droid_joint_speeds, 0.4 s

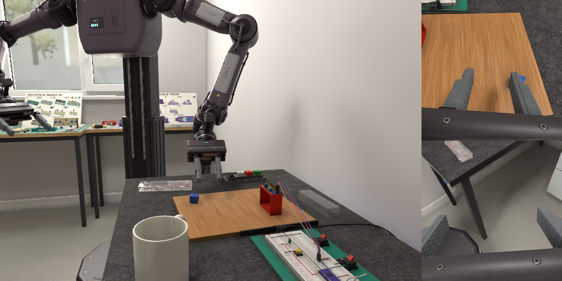R joints 30 72 -76 106 -21 24 -149, 357 -150 918, 13 84 -53, 99 -17 -1, 110. L joints 3 70 -80 91 48 -32 -96, 365 463 813, 75 31 -58, 38 -92 0, 44. Torso joints 857. Base. Camera 1081 678 1052, -94 -28 -18, -28 96 0

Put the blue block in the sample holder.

[0.00, 0.00, 0.00, 0.00, 0.00, 0.00, 0.00, 0.00, 0.12, 0.07, -0.04, -0.08, -0.22, 0.57, -0.17, 0.60, 0.000, 0.000, 0.000, 0.000]
